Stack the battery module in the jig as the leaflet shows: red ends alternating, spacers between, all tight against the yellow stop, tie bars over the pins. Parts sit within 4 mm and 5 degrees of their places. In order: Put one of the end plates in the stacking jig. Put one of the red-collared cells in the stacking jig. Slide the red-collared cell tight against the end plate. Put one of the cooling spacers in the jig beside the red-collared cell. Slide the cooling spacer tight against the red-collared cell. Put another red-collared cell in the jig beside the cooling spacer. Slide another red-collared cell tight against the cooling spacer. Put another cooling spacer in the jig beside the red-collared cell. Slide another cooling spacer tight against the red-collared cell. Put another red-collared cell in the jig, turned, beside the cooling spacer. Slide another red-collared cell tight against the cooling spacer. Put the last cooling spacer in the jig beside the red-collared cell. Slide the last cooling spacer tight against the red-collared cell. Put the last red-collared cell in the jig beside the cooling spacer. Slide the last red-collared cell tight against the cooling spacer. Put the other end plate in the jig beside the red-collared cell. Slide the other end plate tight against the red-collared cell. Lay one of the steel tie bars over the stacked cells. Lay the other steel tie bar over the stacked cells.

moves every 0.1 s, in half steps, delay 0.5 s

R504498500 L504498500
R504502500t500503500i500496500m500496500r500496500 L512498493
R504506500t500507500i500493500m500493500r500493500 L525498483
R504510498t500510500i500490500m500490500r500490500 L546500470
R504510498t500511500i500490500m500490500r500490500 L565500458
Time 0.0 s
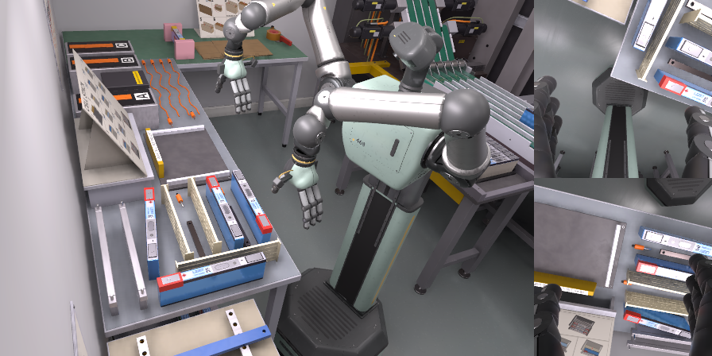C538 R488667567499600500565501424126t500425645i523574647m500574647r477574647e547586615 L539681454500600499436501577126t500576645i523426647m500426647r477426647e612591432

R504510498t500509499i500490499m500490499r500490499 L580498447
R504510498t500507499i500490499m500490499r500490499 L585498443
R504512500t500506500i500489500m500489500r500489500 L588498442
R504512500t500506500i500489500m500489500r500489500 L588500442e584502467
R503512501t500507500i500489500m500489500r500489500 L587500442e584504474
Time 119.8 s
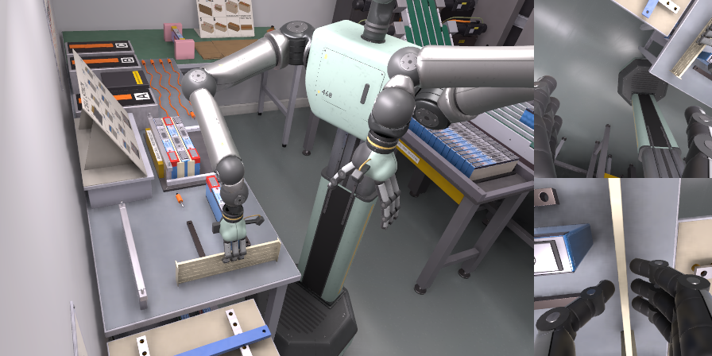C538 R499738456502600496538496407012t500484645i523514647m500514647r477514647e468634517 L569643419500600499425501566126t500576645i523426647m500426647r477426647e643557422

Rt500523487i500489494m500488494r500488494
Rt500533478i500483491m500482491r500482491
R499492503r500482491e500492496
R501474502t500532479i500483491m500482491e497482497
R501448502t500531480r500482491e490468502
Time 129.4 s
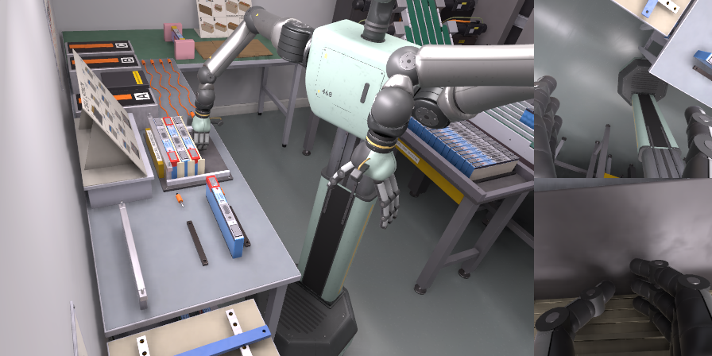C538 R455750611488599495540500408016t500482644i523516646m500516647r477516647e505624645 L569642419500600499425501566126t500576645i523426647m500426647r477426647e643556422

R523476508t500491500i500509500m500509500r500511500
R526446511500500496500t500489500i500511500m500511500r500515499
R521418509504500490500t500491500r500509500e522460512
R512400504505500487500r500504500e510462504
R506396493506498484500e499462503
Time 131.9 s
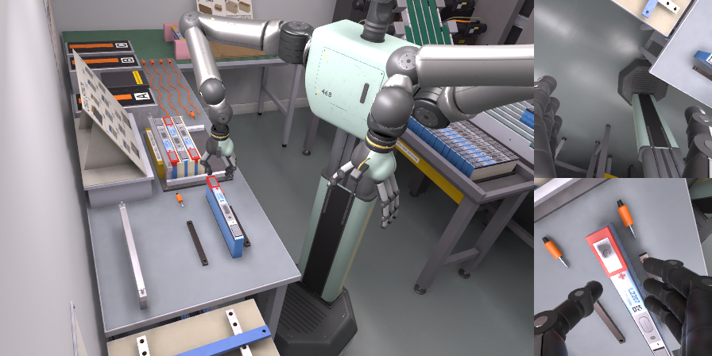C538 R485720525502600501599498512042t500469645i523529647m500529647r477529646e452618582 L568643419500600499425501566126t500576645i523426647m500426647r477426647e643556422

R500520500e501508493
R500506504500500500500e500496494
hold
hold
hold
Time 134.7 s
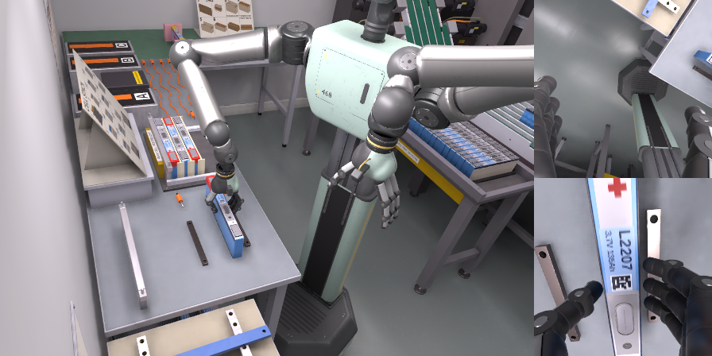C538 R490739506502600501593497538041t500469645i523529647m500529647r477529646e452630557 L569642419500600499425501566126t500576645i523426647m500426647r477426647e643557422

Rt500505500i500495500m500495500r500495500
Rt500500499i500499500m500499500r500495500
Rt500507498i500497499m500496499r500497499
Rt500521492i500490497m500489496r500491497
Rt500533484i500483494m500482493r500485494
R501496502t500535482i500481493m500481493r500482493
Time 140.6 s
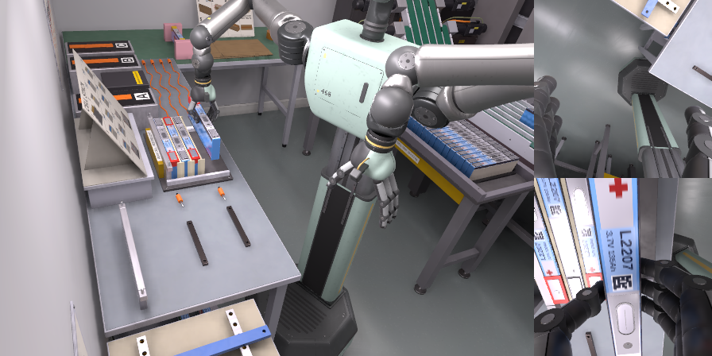C538 R462705596503600501592497540025t500478644i523521647m500521647r477521646e504599644 L568643419500600499425501566126t500576645i523426647m500426647r477426647e643557422

R504530509
R505540502
R506546500e477518492
R504538498e480520493
R504528500e485514495
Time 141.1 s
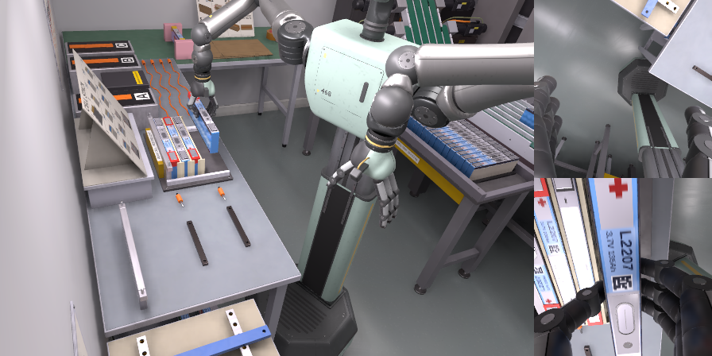C538 R460710608503600501592497540025t500478644i523521647m500521647r477521646e507599645 L568642419500600499425501566126t500576645i523426647m500426647r477426647e643556422

R504516500e487504495
R506506500e492502497
R506494498e500502500
Re505500502
hold
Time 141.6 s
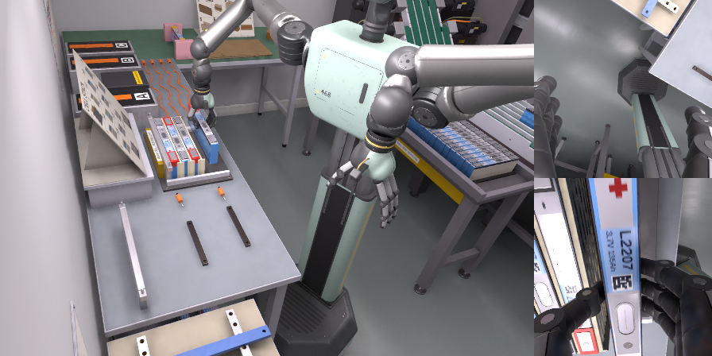C538 R460724609503600501592497540025t500478644i523521647m500521647r477521646e501604643 L568642419500600499425501566126t500576645i523426647m500426647r477426647e643556422

hold
R503494497502500499500
R500504494
R500510494
R501510497
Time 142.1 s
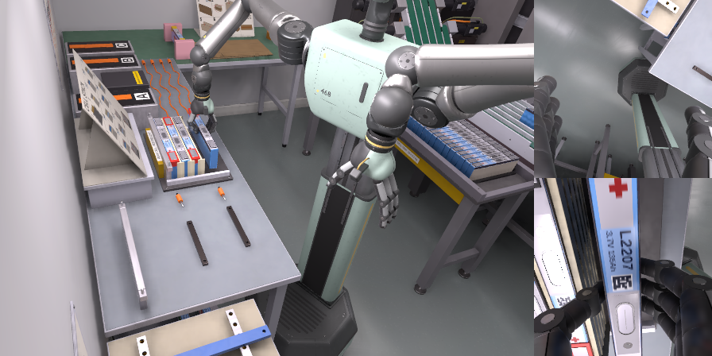C538 R460728609502600501592497540025t500478644i523521647m500521647r477521646e499605643 L568643419500600499425501566126t500576645i523426647m500426647r477426647e643557422

R504510500
R504508500
R504498500
hold
hold
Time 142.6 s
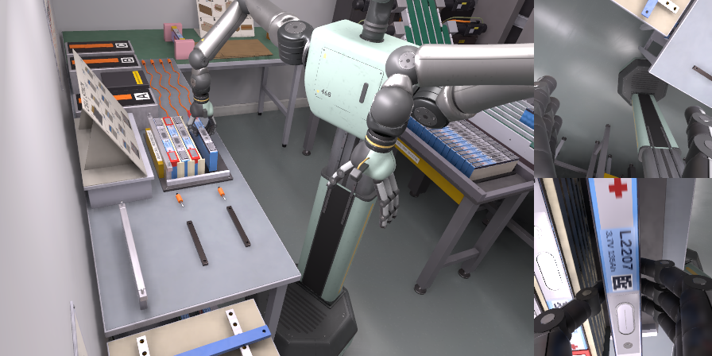C538 R460732608503600502592496540025t500478644i523521647m500521647r477521646e495606641 L568642419500600499425501566126t500576645i523426647m500426647r477426647e643557422

hold
R504496498t500526488i500486495m500485495r500486496
Rt500509497i500495499m500495499r500495499
Rt500499500i500501500m500501500r500501500
R506496500499500503500
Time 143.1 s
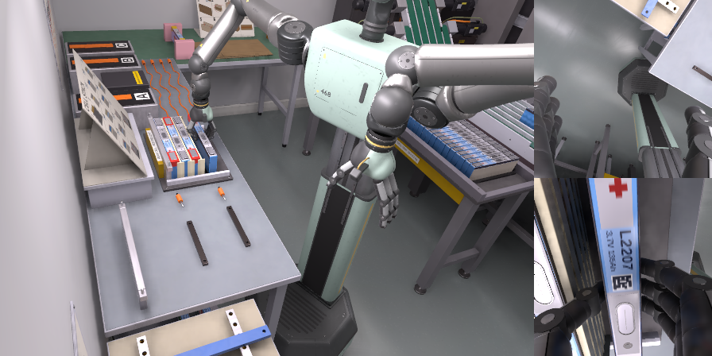C538 R460736608503600502592496540025t500478644i523521647m500521647r477521646e493607640 L568642419500600499425501566126t500576645i523426647m500426647r477426647e643557422

Ri500501500m500501500r500501500
R504494500t500500499i500501500m500501500r500501500
R504480500498500501500t500498500i500503500m500503500r500503500
R505466502t500495500i500505500m500506500r500505500e531492517
R510458509497510503500t500494500
R518458516497524503500r500503500
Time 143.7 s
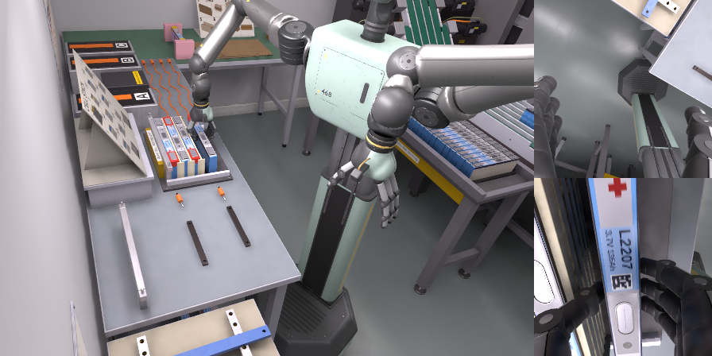C538 R460736608502600502592498540030t500475645i523523647m500523647r477523647e493607640 L568643419500600499425501566126t500576645i523426647m500426647r477426647e643556422

R529472527496540500500t500498500m500501499
R536490535495552498500
R538498540494560500500e560498520
R539500542494562500500e570500523
R539502538494562500500e566506518
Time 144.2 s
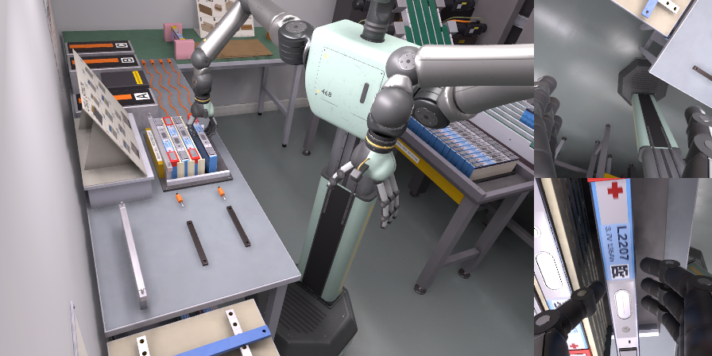C538 R461729609500600500594500535040t500471645i523527647m500528647r477527647e502604644 L568643419500600499425501566126t500576645i523426647m500426647r477426647e643556422

R535506533496560500500e556506514
R522516521496560502500e541520509
R508528510495560504500e531534507
R499536503495560504500e524542505
R496536500495560504500e517544504 Le500502500
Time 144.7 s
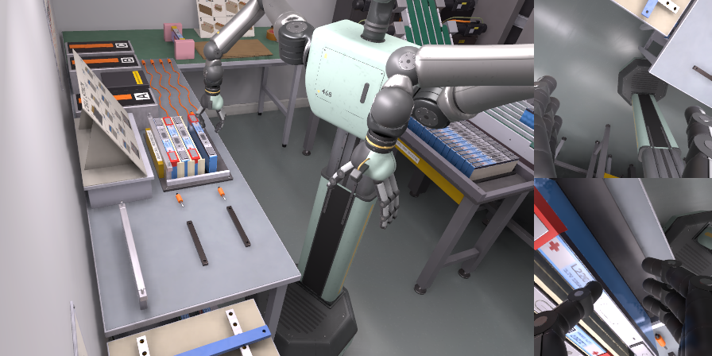C538 R470727618499600495599500484041t500469645i523528647m500528646r477528647e519603650 L568642419500600499425501566126t500576645i523426647m500426647r477426647e643556422

R497538497497560503500e505532502
R497540497497558503500e490526498
R493550494497546503500e483534496
R486558493499530503500e481546495
R479544491501514502500
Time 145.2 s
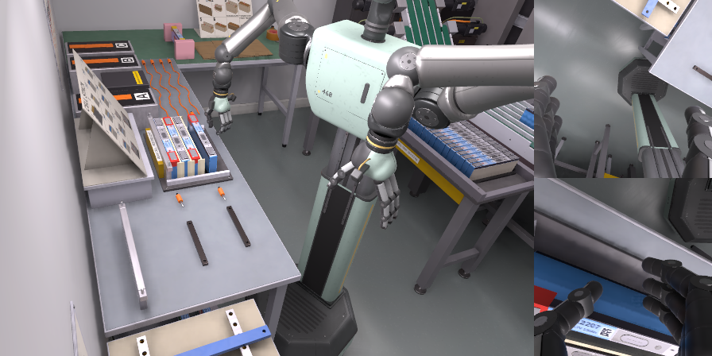C538 R473734622493599492574500433041t500469645i523528647m500528646r477528647e527612651 L569643419500600499425501566126t500576645i523426647m500426647r477426647e643557422

R474522489501504502500
R475506487
R478500488
R472496485e487516495
R470496484r500501500e491520495
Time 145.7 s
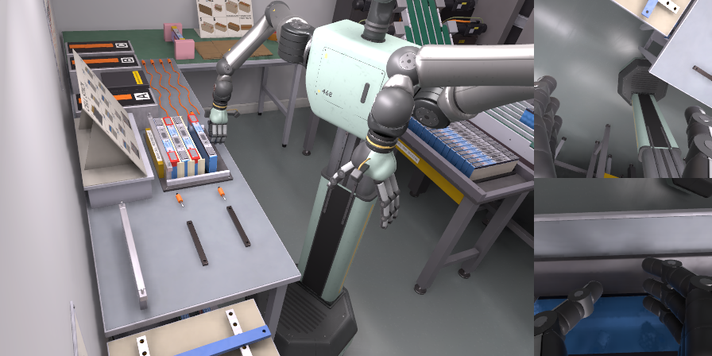C538 R471748621488599494541500409041t500469645i523528647m500528646r477528647e522622650 L569643419500600499425501566126t500576645i523426647m500426647r477426647e643557422

R470496486e487514495
R473496487
R484496492
hold
Rr500501501
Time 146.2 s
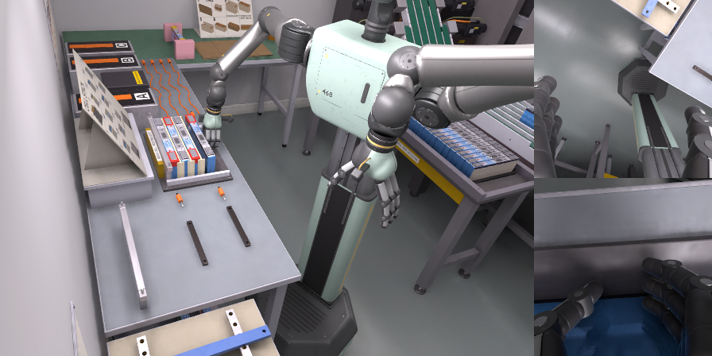C538 R464750618487599494540500408041t500469645i523528647m500528646r477527646e518626649 L569642419500600499425501566126t500576645i523426647m500426647r477426647e643556422

hold
Rt500502500i500497499m500499500r500499500
R507488501t500505500i500495500m500495500r500495500
R520474507500502500500
R525444509502502495500t500501500i500499500m500500501r500499500
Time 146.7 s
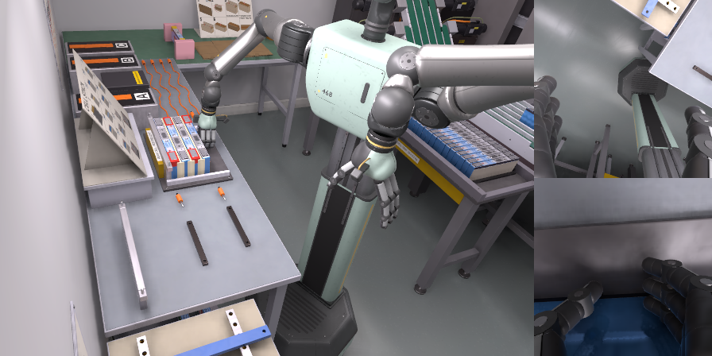C538 R461750616488599495540500409041t500469645i523528647m500528646r477529646e516626648 L569642419500600499425501566126t500576645i523426647m500426647r477426647e643556422

R520414507504500490500t500508498i500496499m500496499r500496499e515450509
R512396502505500487500t500501500i500499500m500499500r500499500e504448505
R506394493506498484500t500505499i500497499m500497499r500497499e489450500 Le500498500
R499418457505488487500t500510497i500494499m500494499r500494499e463468494
R493448416503476492500t500499500i500501500m500500501r500500501e437488483
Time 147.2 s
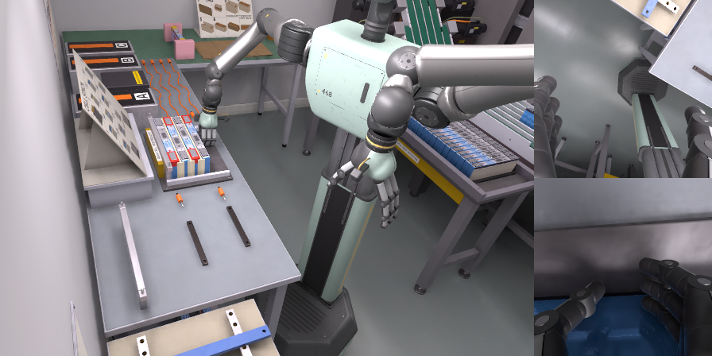C538 R463746617488599495540500408034t500473645i523524647m500525646r477525647e519622649 L568642419500600499425501566126t500576645i523426647m500426647r477426647e643556422

R489472390502468495500t500497502m500501501r500501501e416502474
R490490381501466497500t500494502e406510467
R491496378500466500500t500497501e402514456
R494498381500466500500
R494498381499466498500
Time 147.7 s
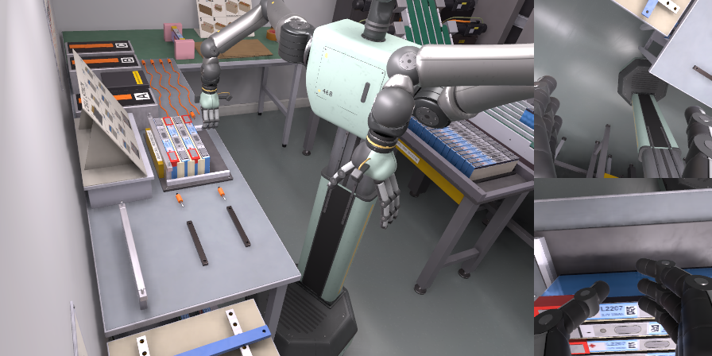C538 R464722612499600499545500411023t500480643i523520646m500521646r477521646e513612649 L569642419500600499425501566126t500576645i523426647m500426647r477426647e643556422

R492498382497468499500
R489498379498468501500
R488496382500466500500
R487496380500466500500
R487498380500468500500
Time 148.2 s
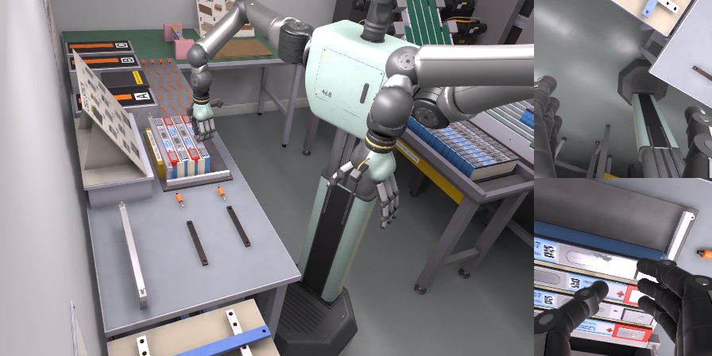C538 R460720580500600500571500429029t500475645i523523646m500523647r477523647e486615635 L568642419500600499425501566126t500576645i523426647m500426647r477426647e643556422

R487498380497468499500e434498382
R485498381497468499500
R483496381498468501500
R486498382500468500500
R484498383500468500500
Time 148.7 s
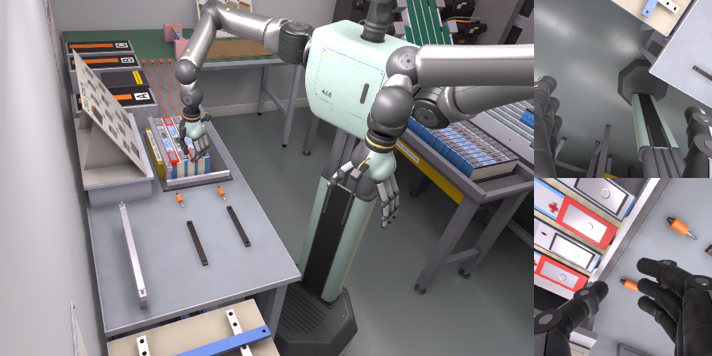C538 R456720547501600500589499454029t500475645i523523646m500523647r477523647e462616609 L568642419500600499425501566126t500576645i523426647m500426647r477426647e643556422

R482496380498468501500
R481496382498470501500e494496375
R482498384500470500500
R481498380500470500500
R480498383500472500500
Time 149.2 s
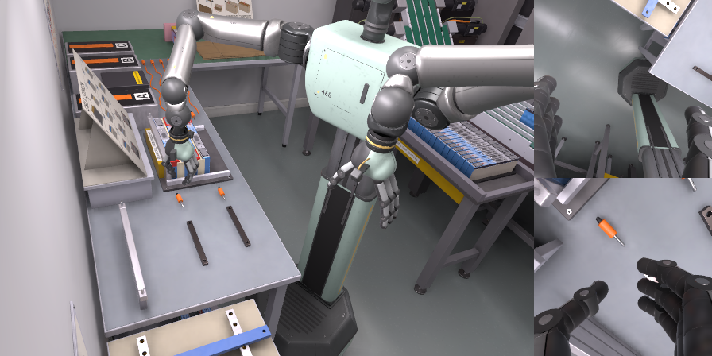C538 R451720514502600500599498483029t500475645i523523646m500523647r477523647e451616576 L569642419500600499425501566126t500576645i523426647m500426647r477426647e643556422

R478496386498472501500
R481498387499470503500
R482498393499472503500
R482498404498476501500
R485498428498482501500
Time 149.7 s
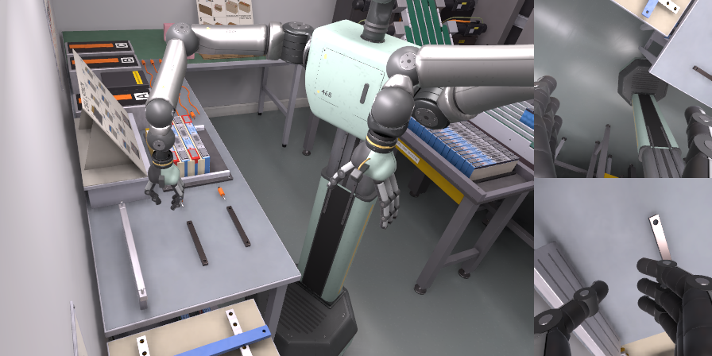C538 R445720481503600501599497512029t500475645i523523646m500523647r477523647e453616543 L569642419500600499425501566126t500576645i523426647m500426647r477426647e643556422

R492496449499488503500
R494496476499494503500
R498496496
hold
hold
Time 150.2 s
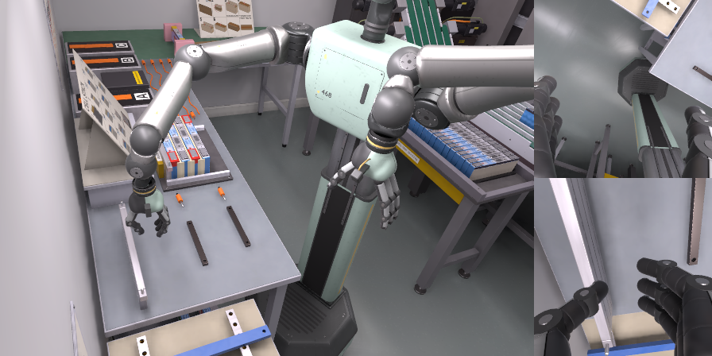C538 R439720453504600501593496536029t500475645i523523646m500523647r477523647e469620512 L569643419500600499425501566126t500576645i523426647m500426647r477426647e643556422

hold
hold
R502498506
R503498507
hold
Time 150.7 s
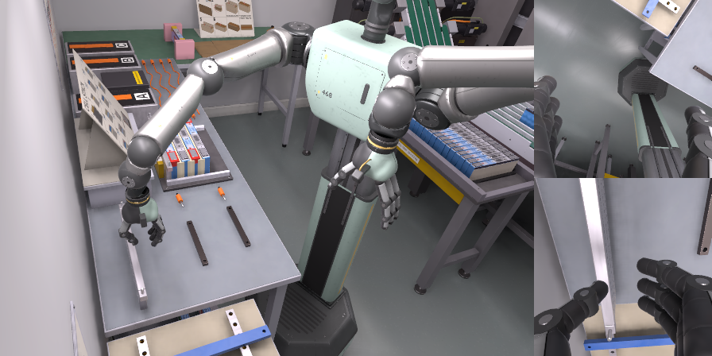C538 R438720447503600501592497540029t500475645i523523646m500523647r477523647e473621506 L569642419500600499425501566126t500576645i523426647m500426647r477426647e643556422

hold
hold
hold
B501497500
B503486500
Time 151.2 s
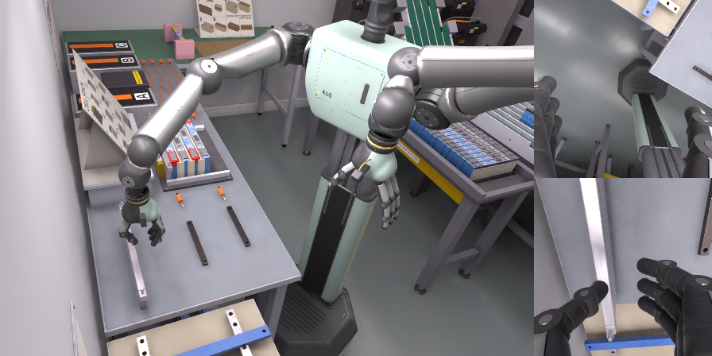C538 R438720448503600501592497540029t500475645i523523646m500523647r477523647e473621507 L569643419500600499425501566126t500576645i523426647m500426647r477426647e643556422

B505473500
B506467500
B505475500
hold
hold
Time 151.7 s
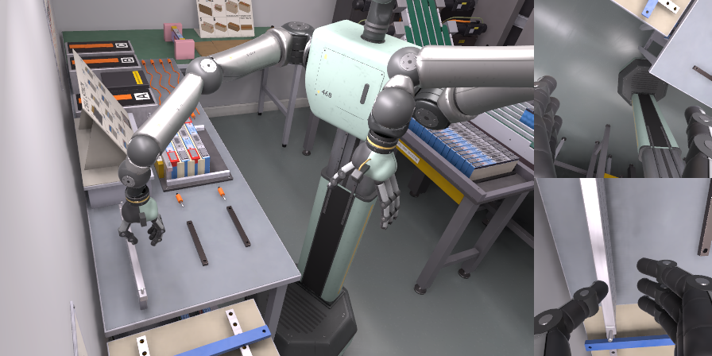C538 R437719448502600501592498540029t500475645i523523646m500523647r477523647e471621508 L568643419500600500425500566126t500576645i523426647m500426647r477426647e641556423

hold
hold
hold
hold
R488504514
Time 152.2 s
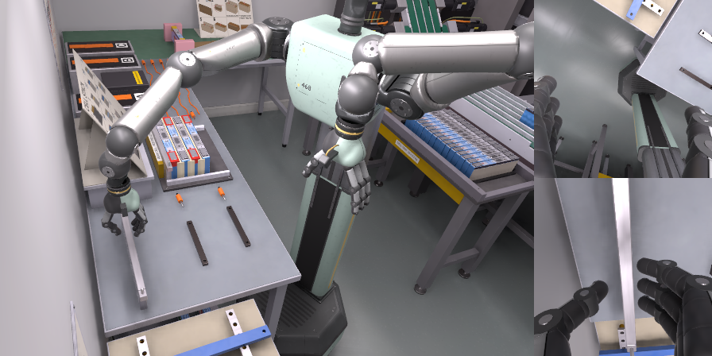C538 R424721456503600501592497539029t500475645i523523646m500523647r477523647e461621514 L555642427501600499425502567126t500576645i523426647m500426647r477426647e633556429

hold
hold
hold
R507510501
R503528503
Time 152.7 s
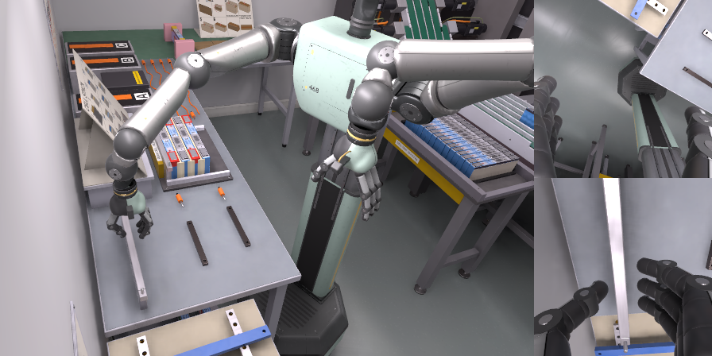C538 R427720454503600501592497540029t500475645i523523646m500523647r477523647e462621513 L558642425500600499425501566126t500576645i523426647m500426647r477426647e632556428

R502540506
R502544504
R502546504
R504540505
R506532504
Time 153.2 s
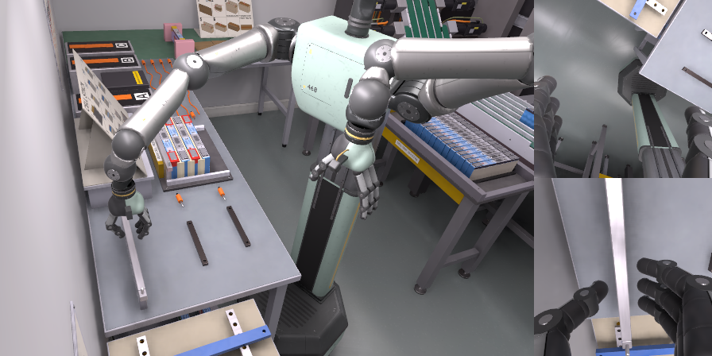C538 R428723454503600501592497540029t500475645i523523646m500523647r477523647e464623512 L559643425500600499425500566126t500576645i523426647m500426647r477426647e633556428

R506526504
R504514505
R500502506
hold
hold
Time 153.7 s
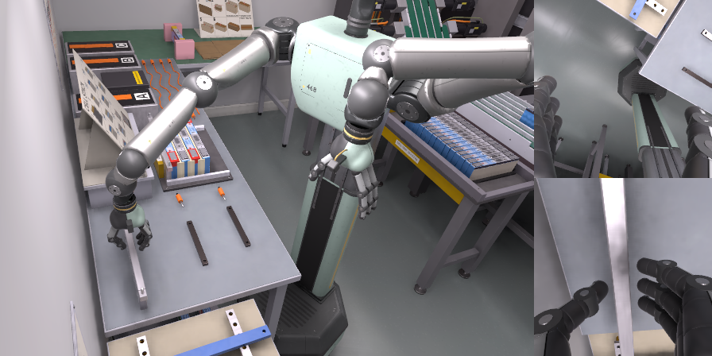C538 R427734454503600501592497540029t500475645i523523646m500523647r477523647e471634507 L558643425500600499425501566126t500576645i523426647m500426647r477426647e633556428

hold
hold
Rt500503500i500497500m500496500r500496500
Rt500505500i500496500m500494500r500495500
Ri500496500r500495500
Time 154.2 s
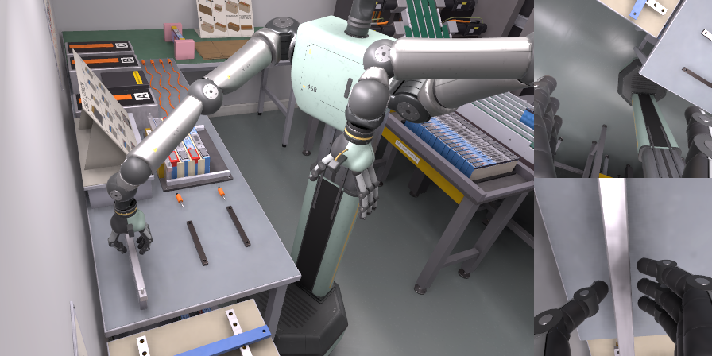C538 R427737453502600501592497540029t500475645i523523646m500523647r477523647e473636506 L558643425500600499425501566126t500576645i523426647m500426647r477426647e633556428

Rt500505500i500496500m500494500r500495500
Rt500505500i500496500m500494500r500495500
Rt500499500i500496500m500494500r500495500
Rt500499500i500496501m500499500r500494500
R505498507i500496500r500500499
Ri500495500m500500499
Ri500499499m500498499r500498499
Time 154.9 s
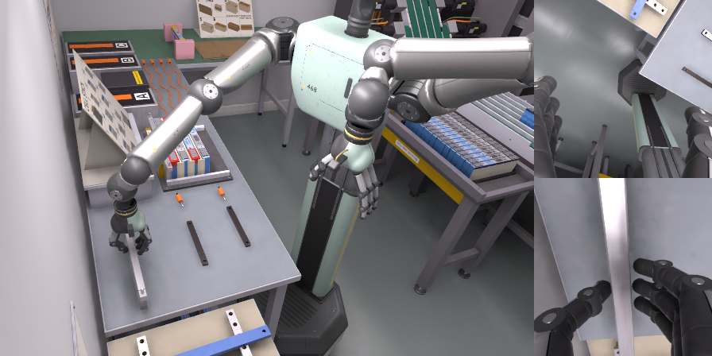C538 R427737453502600501592497540018t500480645i523518646m500516647r477517647e473636506 L558643425500600499425501566126t500576645i523426647m500426647r477426647e633556428

Rt500514495i500493498m500491497r500491498
Rt500526488i500487494m500485494r500484495
Rt500534481i500481492m500480492r500480492
hold
R502486506i500482492m500481492
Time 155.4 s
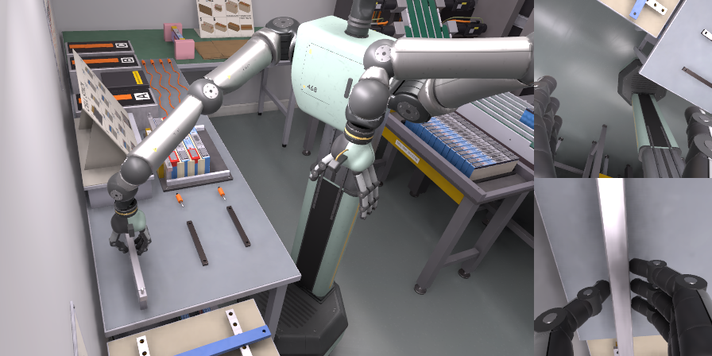C538 R427737454502600501592497540018t500479645i523514647m500515647r477515646e473636506 L558642425500600499425501566126t500576645i523426647m500426647r477426647e633556428

R502470506
R500442506r500481491
R500410506
R503386507
R506380508
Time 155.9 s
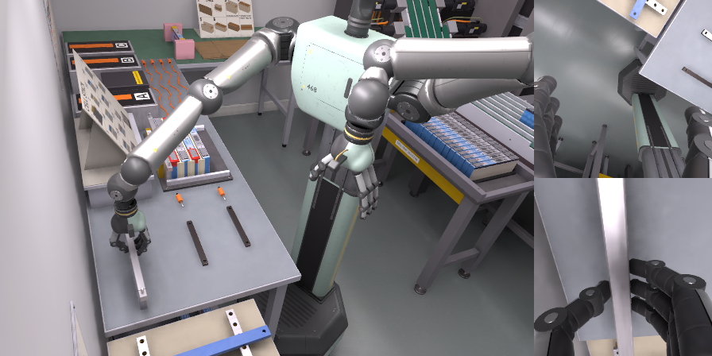C538 R428737454503600501592497540013t500481644i523513646m500513647r477512647e473636506 L558643425500600499425501566126t500576645i523426647m500426647r477426647e633556428

R519396520
R541416535
R560442551e451448570
R573468561e459460569
R580488568e468472563
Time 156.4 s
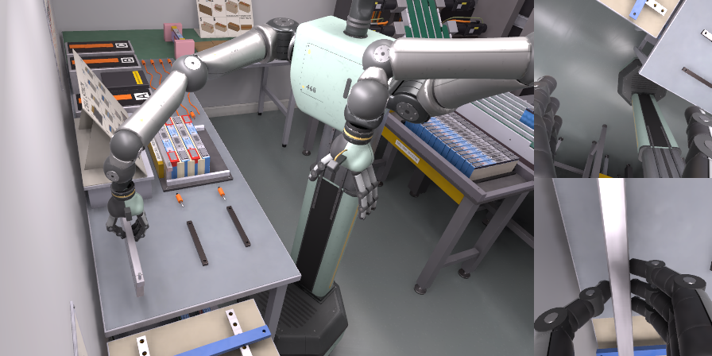C538 R427715454502600501592498540013t500481644i523513646m500513647r477512647e460619515 L558642425500600499425501566126t500576645i523426647m500426647r477426647e633556429

R586494571e478468552
R592494576e483472548
R594494580e485486547
R589494584e484498550
R572494596e482502562
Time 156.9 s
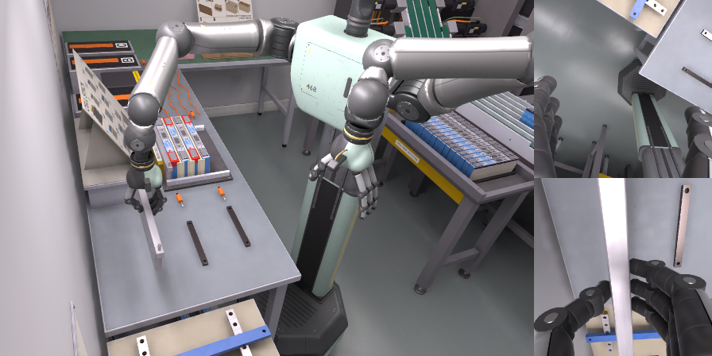C538 R442703466502600501592498540013t500481644i523513646m500513647r477512647e448606534 L558643425500600499425501566126t500576645i523426647m500426647r477426647e633556428

R551492607e484502572
R522494616e487502588
R502494618e490504602
R486494618e496504614
R478492620
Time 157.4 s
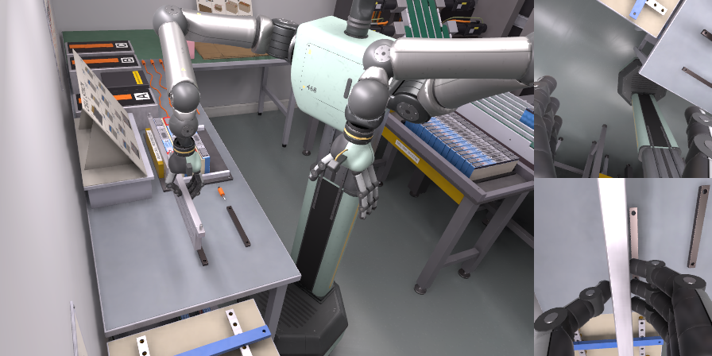C538 R465703488502600500592498540013t500481644i523513646m500513647r477512647e442603551 L558642425500600499425500566126t500576645i523426647m500426647r477426647e633556428

R477494618t500532483m500481491r500480490
R477494618
R478492613
R480492614
R486494616
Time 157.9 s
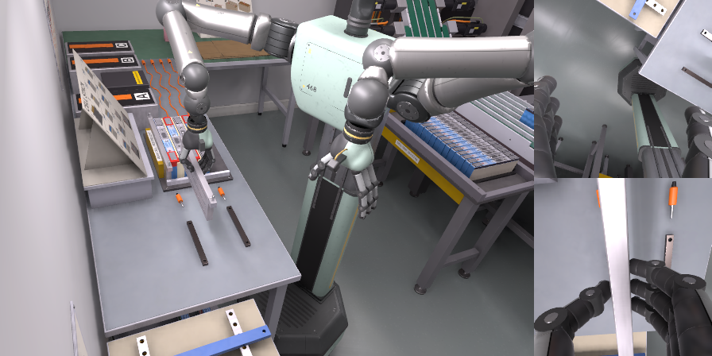C538 R466703519502600500592498540013t500481644i523513646m500513647r477512647e440604581 L558642425500600499425501566126t500576645i523426647m500426647r477426647e633556428

R494494611
R501494591
R506492571e557508565
R507492560e549492549
R511494567e556480552
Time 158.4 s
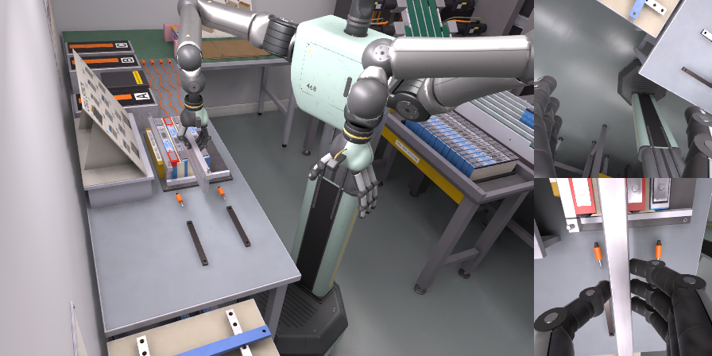C538 R460703551503600500592497540013t500481644i523513646m500513647r477512646e454613619 L558642425500600499425501566126t500576645i523426647m500426647r477426647e633556428

R517494588e583468565 Le498502501
R523494607e604442567
R526494619e613420557 L506498504
R525496617
R522504610
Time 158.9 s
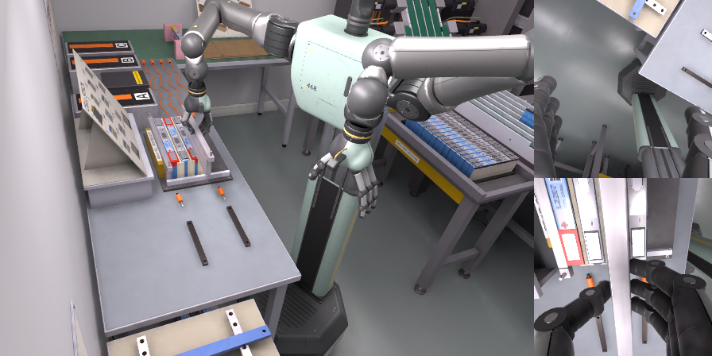C538 R461704572503600501592497540013t500481644i523513646m500513647r477512646e473614639 L558643425500600499425501566126t500576645i523426647m500426647r477426647e632556428

R517522588
R511552552e527510508
R507570521e489526500
R502566506e474528495
R503550501e474520494
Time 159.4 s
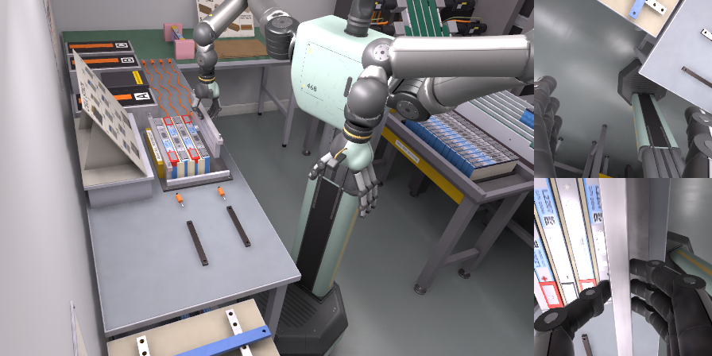C538 R466705603502600501592498540013t500481644i523513646m500513647r477512646e502599654 L558642426500600499425501566126t500576645i523426647m500426647r477426647e632556428

R504530500e482518494
R506514500
R506500500
hold
hold
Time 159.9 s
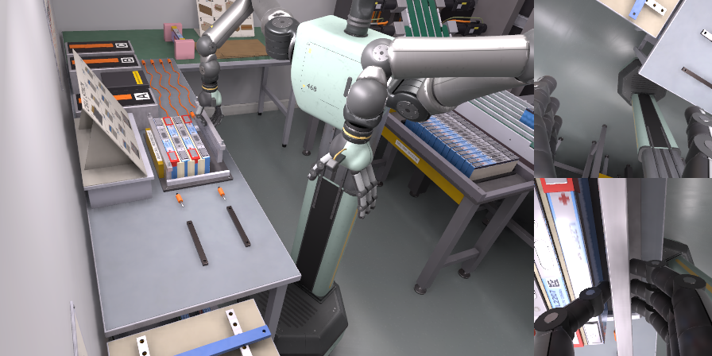C538 R467722610503600501592497540013t500481644i523513646m500513647r477512646e501604654 L557643425500600499425501566126t500576645i523426647m500426647r477426647e632556428

hold
hold
hold
R504492498
Rt500531483r500479489
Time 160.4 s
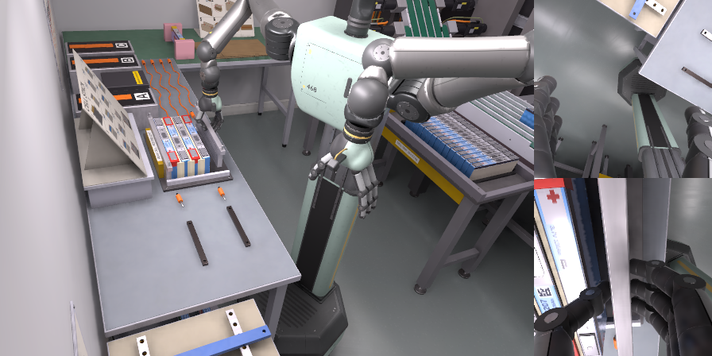C538 R468725610502600501592497540013t500481644i523513646m500513647r477512646e501605654 L558642425500600499425501566126t500576645i523426647m500426647r477426647e632557428

R504492498
hold
hold
R499500498502500499500
R497508499504498498500
